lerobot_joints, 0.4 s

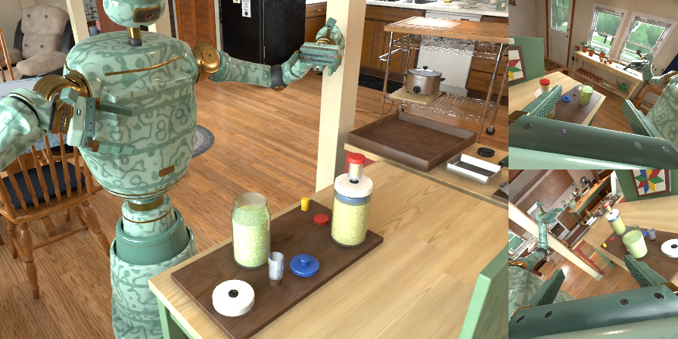R joints 4 61 36 143 -85 76 -14, 348 -217 348, 39 85 -36, 76 -52 -40, 110. L joints 43 64 0 101 -73 89 -69, 471 305 400, 29 -94 -20, -95 -30 4, 110. Torso joints 291. Base. Camera 1143 -659 701, -60 65 -47, 74 67 -2
{"right_j1.pos": 4.2, "right_j2.pos": 61.2, "right_j3.pos": 36.0, "right_j4.pos": 142.8, "right_j5.pos": -84.6, "right_j6.pos": 76.1, "right_j7.pos": -14.0, "right_grip.pos": 100, "left_j1.pos": 42.5, "left_j2.pos": 64.3, "left_j3.pos": 0.4, "left_j4.pos": 101.0, "left_j5.pos": -72.9, "left_j6.pos": 89.3, "left_j7.pos": -69.5, "left_grip.pos": 100, "t1.pos": 291.1, "forward.pos": 0.0, "left.pos": 0.0, "turn_left.pos": 0.0}

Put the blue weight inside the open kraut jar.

{"right_j1.pos": 4.0, "right_j2.pos": 60.9, "right_j3.pos": 36.5, "right_j4.pos": 142.9, "right_j5.pos": -84.6, "right_j6.pos": 76.5, "right_j7.pos": -14.3, "right_grip.pos": 100, "left_j1.pos": 42.4, "left_j2.pos": 64.3, "left_j3.pos": 0.6, "left_j4.pos": 101.4, "left_j5.pos": -72.8, "left_j6.pos": 89.1, "left_j7.pos": -69.2, "left_grip.pos": 100, "t1.pos": 291.2, "forward.pos": 40.8, "left.pos": 49.4, "turn_left.pos": -2.5}
